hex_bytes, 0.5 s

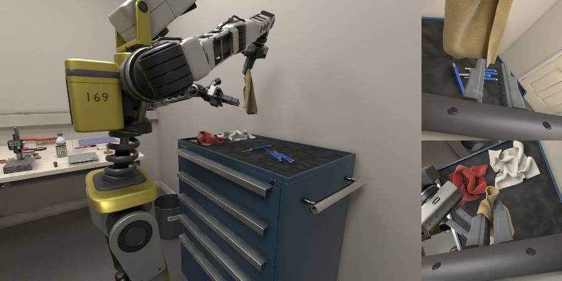R 163 -129 965, -24 85 47, 89 0 45, 7. L 113 10 904, 88 26 -41, -28 -41 -87, 19. Base. Camera 614, 0 20 98, 100 0 0

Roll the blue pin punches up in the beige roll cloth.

800800800800800800F577F57F88CD800800800D4A800800800
